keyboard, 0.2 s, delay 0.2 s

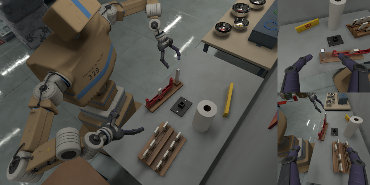R -124 735 346, 39 65 66, 82 9 -57, 126, tips 0 -74 146, 0 74 147. L 119 848 764, 42 76 -51, -78 1 -63, 71, tips 0 48 146, 0 -40 147. Base. Camera 1706, -8 83 55, 99 10 0

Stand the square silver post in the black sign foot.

L> d1 f2 s1 q1 x27 thumb 0 -8 0 index 0 1 0
